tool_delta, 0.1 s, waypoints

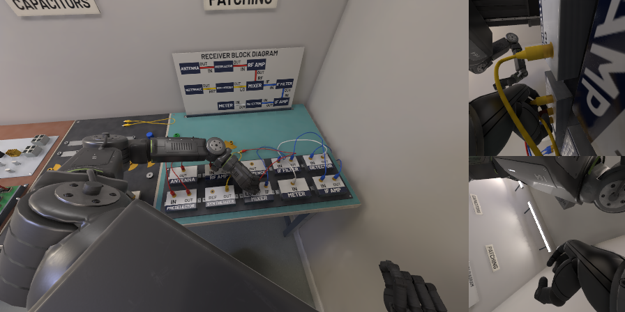R 272 357 35, 7 -8 99, -42 -91 -5, 12, tips 14 22 90, 14 57 91, 5 36 63, -8 34 55, -18 33 50. L 86 552 289, 81 57 11, -21 11 97, 0, tips 12 -36 88, 15 -55 92, 5 -37 55, -8 -35 49, -18 -34 44. Base. Head 29 53. Camera 1443, 0 80 60, 100 0 0

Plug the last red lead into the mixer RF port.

R501500500500500500501t500499500i500500500m500500500r500500499l500501498 L499503500498500502503t502513502i500500498m500501505r500502505l500501503 B500500500 E499500
